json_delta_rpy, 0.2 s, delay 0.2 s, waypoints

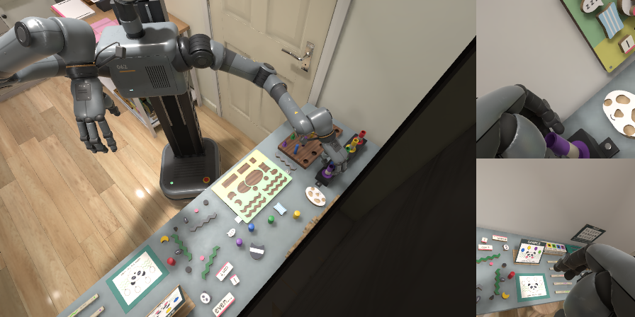R 498 2 461, 0 0 -100, 100 0 0, 96, tips 17 -13 122, 29 106 123, 6 107 125, -18 107 121. L 472 695 93, 3 7 -100, -80 -60 -7, 27, tips 17 -25 124, 25 -69 125, 6 -69 125, -13 -40 66. Base. Camera 935 311 967, -53 2 -85, 8 100 -3

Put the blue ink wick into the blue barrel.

{"right": {"position": {"x": -0.2, "y": 0.0, "z": 0.2}, "thumb": {"thumb_x": 0.0, "thumb_y": 0.1, "thumb_z": 0.0}}, "left": {"position": {"x": -15.5, "y": -13.9, "z": 52.5}, "grip": 0.25, "thumb": {"thumb_x": 0.5, "thumb_y": -2.9, "thumb_z": -0.5}, "index": {"index_x": -0.4, "index_y": 0.7, "index_z": 0.0}, "middle": {"middle_x": 0.0, "middle_y": 0.8, "middle_z": 0.0}, "ring": {"ring_x": 0.0, "ring_y": 0.1, "ring_z": 0.8}}, "base": {"forward": 0.3, "left": 0.0, "turn_left": 0.0}}
